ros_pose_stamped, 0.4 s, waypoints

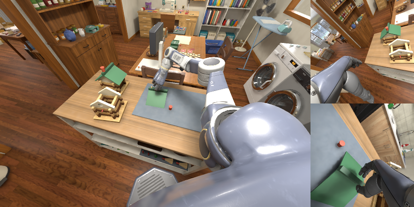R 600 -328 122, 38 11 -92, -68 71 -19, 29, tips 15 24 125, 24 69 125, 6 69 125, -10 40 66, -21 40 59. L 465 305 427, 0 0 -100, -100 0 0, 96, tips 15 12 123, 21 -106 124, 4 -106 125, -13 -107 122, -28 -104 102. Base. Head -28 51. Camera 101 -36 646, 55 -30 -78, -47 -88 0
right_pose: {position: {x: 0.6001, y: -0.3280, z: 0.1222}, orientation: {x: -0.382, y: 0.902, z: -0.022, w: 0.199}}
right_gripper: {position: 0.0292}
right_thumb: {thumb_x: 0.0145, thumb_y: 0.0244, thumb_z: 0.1246}
right_index: {index_x: 0.0240, index_y: 0.0686, index_z: 0.1254}
right_middle: {middle_x: 0.0064, middle_y: 0.0688, middle_z: 0.1254}
right_ring: {ring_x: -0.0100, ring_y: 0.0404, ring_z: 0.0662}
right_little: {little_x: -0.0212, little_y: 0.0396, little_z: 0.0591}
left_pose: {position: {x: 0.4653, y: 0.3054, z: 0.4273}, orientation: {x: 0.707, y: -0.707, z: 0.000, w: 0.001}}
left_gripper: {position: 0.0960}
left_thumb: {thumb_x: 0.0151, thumb_y: 0.0120, thumb_z: 0.1231}
left_index: {index_x: 0.0211, index_y: -0.1057, index_z: 0.1242}
left_middle: {middle_x: 0.0040, middle_y: -0.1062, middle_z: 0.1253}
left_ring: {ring_x: -0.0125, ring_y: -0.1069, ring_z: 0.1215}
left_little: {little_x: -0.0281, little_y: -0.1044, little_z: 0.1022}
base: {forward: 0.0000, left: 0.0000, turn_left: 0.000}
head: {pan: -0.493, tilt: 0.895}

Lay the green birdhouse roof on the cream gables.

right_pose: {position: {x: 0.6023, y: -0.3304, z: 0.0949}, orientation: {x: -0.386, y: 0.901, z: -0.022, w: 0.199}}
right_gripper: {position: 0.0288}
right_thumb: {thumb_x: 0.0147, thumb_y: 0.0244, thumb_z: 0.1246}
right_middle: {middle_x: 0.0063, middle_y: 0.0687, middle_z: 0.1253}
right_ring: {ring_x: -0.0101, ring_y: 0.0404, ring_z: 0.0655}
right_little: {little_x: -0.0209, little_y: 0.0396, little_z: 0.0592}
left_pose: {position: {x: 0.4650, y: 0.3053, z: 0.4275}, orientation: {x: 0.707, y: -0.707, z: 0.000, w: 0.001}}
base: {forward: -0.0001, left: 0.0001, turn_left: 0.000}
head: {pan: -0.491, tilt: 0.893}
